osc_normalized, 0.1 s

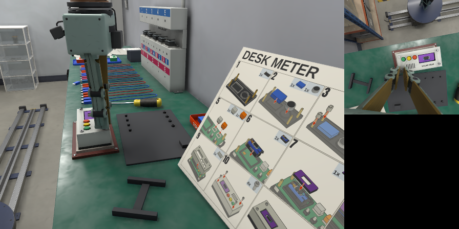R 771 224 87, 1 0 -100, -53 85 0, 14. Base. Camera 1214 -178 346, -48 79 -40, 85 52 1

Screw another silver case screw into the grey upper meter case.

[-0.013, 0.011, 0.006, -0.011, 0.005, 0.215, 0.84, 0.000, 0.000, 0.000]
